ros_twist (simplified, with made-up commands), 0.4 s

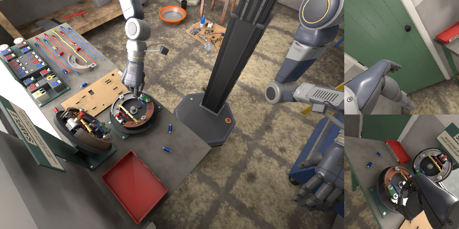R 443 -205 81, 0 0 -100, 94 35 0, 3, tips 18 33 107, 19 56 109, 6 45 63, -10 42 56, -22 42 51. L 443 404 164, 29 0 -96, -96 0 -29, 96, tips 15 12 123, 21 -106 124, 4 -106 125, -13 -107 122, -28 -104 102. Base. Camera 700 138 640, -40 -27 -88, -59 81 2

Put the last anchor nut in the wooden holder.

right_twist: {linear: {x: -0.033, y: -0.136, z: 0.008}, angular: {x: -0.01, y: 0.00, z: -0.48}}
right_gripper: {position: 0.000}
right_thumb: {thumb_x: 0.000, thumb_y: 0.000, thumb_z: 0.000}
right_index: {index_x: 0.000, index_y: 0.000, index_z: 0.000}
right_middle: {middle_x: 0.000, middle_y: 0.000, middle_z: 0.000}
right_ring: {ring_x: 0.000, ring_y: 0.000, ring_z: 0.000}
right_little: {little_x: 0.000, little_y: 0.000, little_z: 0.000}
left_twist: {linear: {x: 0.000, y: 0.000, z: 0.000}, angular: {x: 0.00, y: 0.00, z: 0.00}}
left_gripper: {position: 0.096}
left_thumb: {thumb_x: 0.000, thumb_y: 0.000, thumb_z: 0.000}
left_index: {index_x: 0.000, index_y: 0.000, index_z: 0.000}
left_middle: {middle_x: 0.000, middle_y: 0.000, middle_z: 0.000}
left_ring: {ring_x: 0.000, ring_y: 0.000, ring_z: 0.000}
left_little: {little_x: 0.000, little_y: 0.000, little_z: 0.000}
cmd_vel: {linear: {x: 0.000, y: 0.000}, angular: {z: 0.000}}
